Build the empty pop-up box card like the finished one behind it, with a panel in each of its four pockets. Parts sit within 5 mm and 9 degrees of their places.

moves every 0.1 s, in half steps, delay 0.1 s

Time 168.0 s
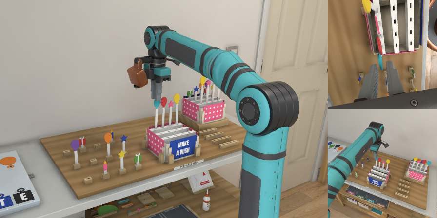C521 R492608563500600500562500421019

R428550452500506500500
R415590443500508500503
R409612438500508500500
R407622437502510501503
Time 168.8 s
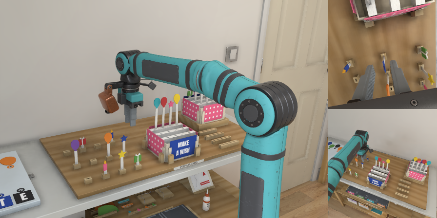C521 R468632548501600500555500416028

R486546489
hold
R501504498
hold
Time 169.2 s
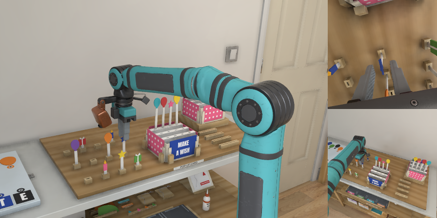C521 R464642545500600500553500415028

hold
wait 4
R500496500
hold
hold
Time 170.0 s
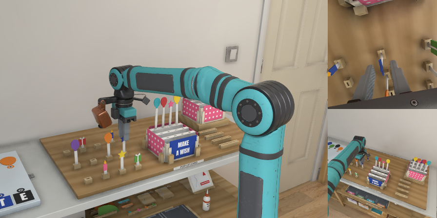C521 R464642545500600500553500415028

R501498498
hold
R501498498500500500472
hold
hold
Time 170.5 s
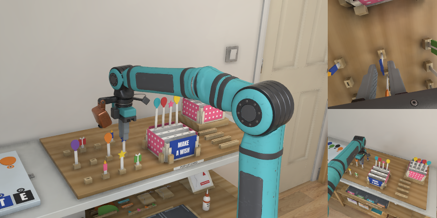C521 R464642545500600500553500415009

hold
R502492497
R504466498
R509434496
R535404494
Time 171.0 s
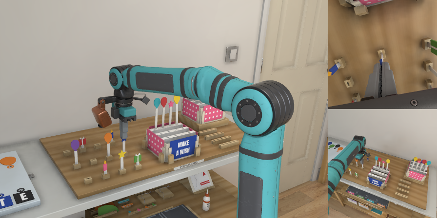C521 R464642545500600500553500415002

R565390491
R599384494
R620388500
R639412524501500498500
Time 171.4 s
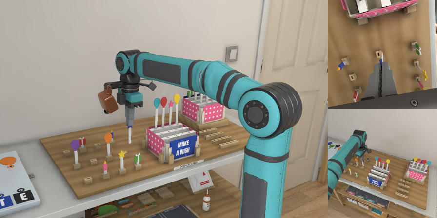C521 R471626544499600500553500415002

R648442546
R654476571
R651498586
R647512593
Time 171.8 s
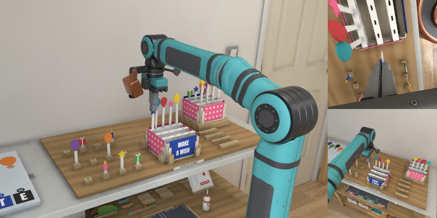C521 R493614550499600500554500416002

R636518591
R609524571
R578528549
R543524525
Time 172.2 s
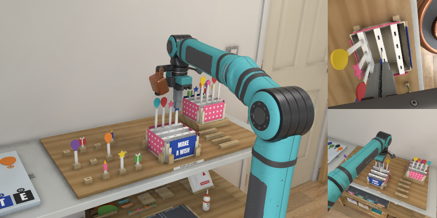C521 R515617564499600500553500415002

hold
hold
hold
R501498498
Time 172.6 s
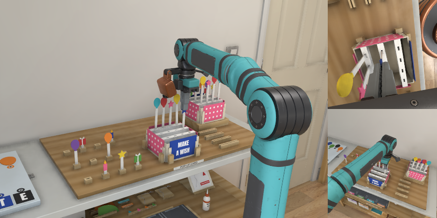C521 R520620568500600500553500415002

hold
R499500497
R499508497
R499514497
R499520497
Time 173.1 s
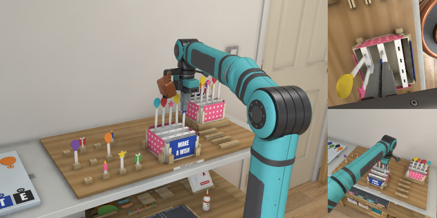C521 R520621568500600500553500415002

R499522497
R499522497
R502518497
hold
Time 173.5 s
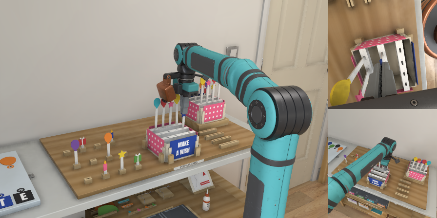C521 R520624568500600500553500415002

R502504497
hold
hold
hold
R499498497500500500514
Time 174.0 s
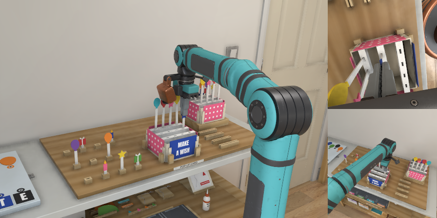C521 R520626568500600500553500415002

hold
hold
hold
R501494498
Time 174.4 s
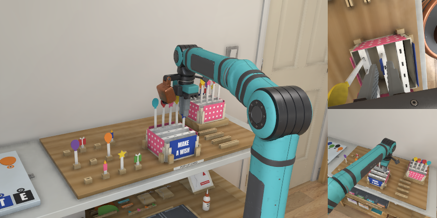C521 R520626568500600500553500415016

R501468498
R501438498500500500503
R496400502
R493378512500500500512
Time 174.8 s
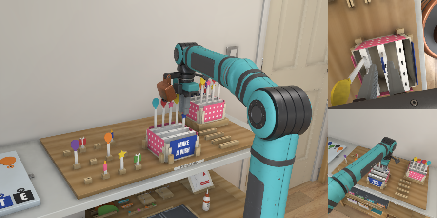C521 R520623568500600500553500415019

R480386532
R470412547500500500504
R469464549
R475510539
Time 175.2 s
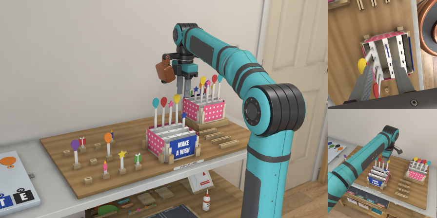C521 R518605572500600500553500415035

R487546520
R495560508
R498548499
R499528497
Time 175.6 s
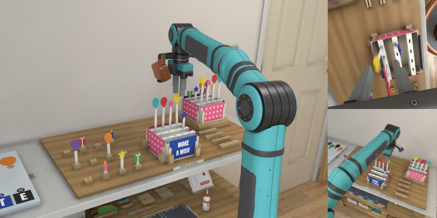C521 R515609577500600500553499415035

hold
hold
hold
hold
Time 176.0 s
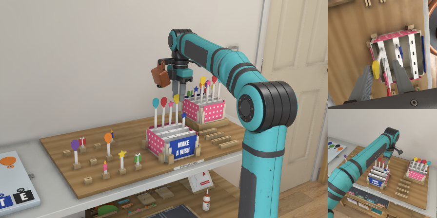C521 R515613577500600500553500415035

R501496498
R501496498502500501465
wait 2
R501498498500500500500
R501498498
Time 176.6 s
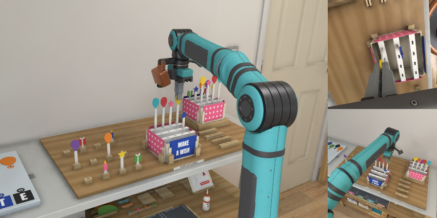C521 R515613577500600500553500415002

R501496498
hold
R499490497
R500486496
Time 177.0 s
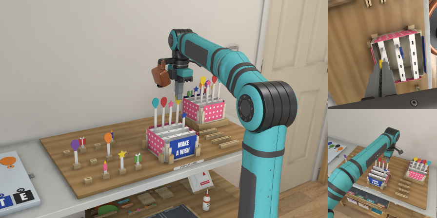C521 R515613577500600500553500415002

hold
R502492497500498500500
R501500498500488500500
R499504497500478500500
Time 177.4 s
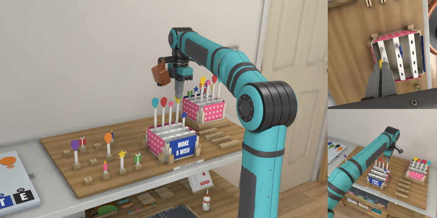C521 R515611577500600500554500416002

R499504497500480500500
hold
hold
R502498497500498500500
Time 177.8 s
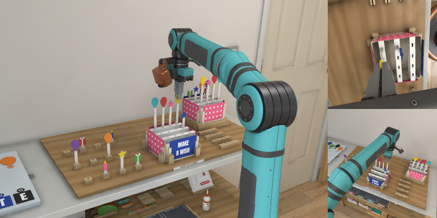C521 R515612577500600500561500421002

hold
hold
R500498497
hold
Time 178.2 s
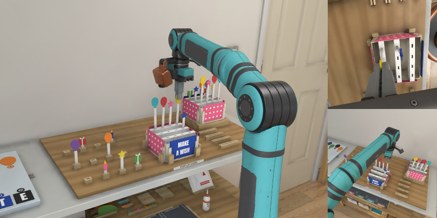C521 R515612577500600500562500422002

hold
R498496496
hold
hold
hold
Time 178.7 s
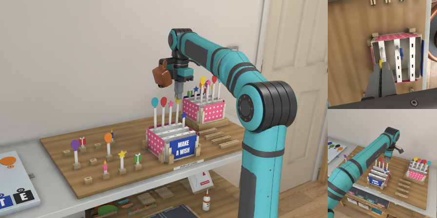C521 R515612577500600500562500422002

hold
hold
R500498497500500500514
hold
hold
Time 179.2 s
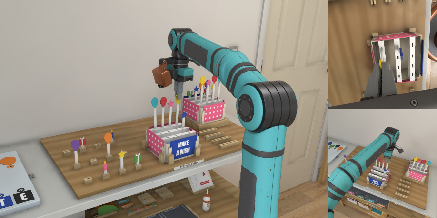C521 R514612577500600500562500422003

hold
R498480493
R490450490
R465434473502502501503
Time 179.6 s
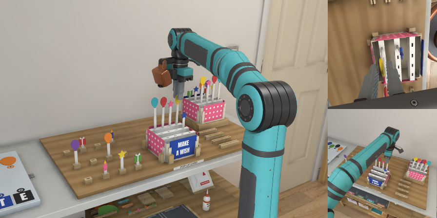C521 R514612577500600500562500422016

R430440453502504501500
R395464430500506500503
R367490414500506500500
R353508405500506500503
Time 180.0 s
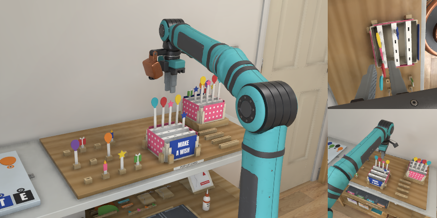C521 R503603570500600500560500420022

R346518399500506500500
R344524398500506500503
R345530397499508502500
R349546402499508502500
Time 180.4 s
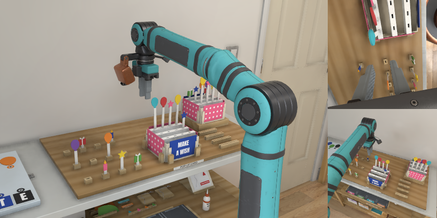C521 R479606555501600500558500418028

R357568408
R376600419499506502504
R402632435
R433642453501504503500
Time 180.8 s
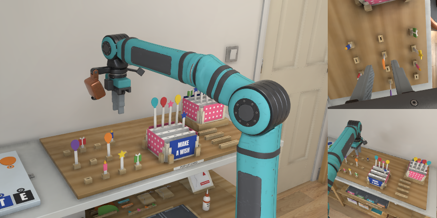C521 R459615542501600500555500416032

R461632472
R484600485
R496558495
hold
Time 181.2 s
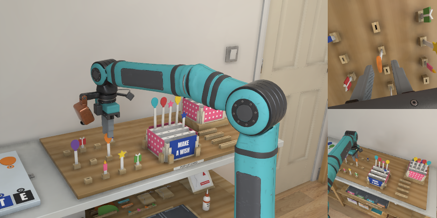C521 R450637536500600500553500415032

hold
R501500498
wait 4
R503498499
hold
hold
R503496502500500500493
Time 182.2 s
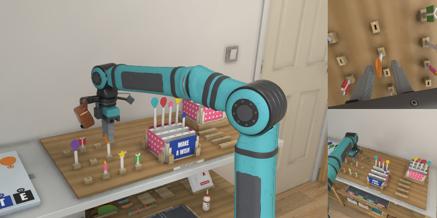C521 R450639536500600500554500416032

R505496503500500500468
hold
hold
hold
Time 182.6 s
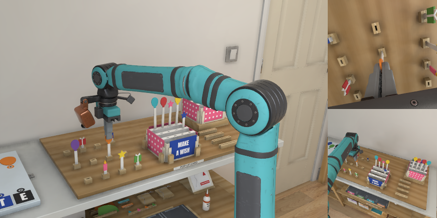C521 R450639537500600500554500416002

R503492499
R503464499
R509430501
R537404509
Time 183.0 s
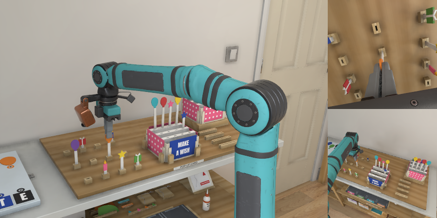C521 R451637537500600500554500416002

R571396519
R611404530
R640416537
R657428543
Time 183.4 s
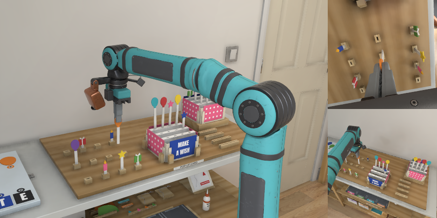C521 R459623540499600500554500416002

R664438547
R665454557
R666472567
R659494577
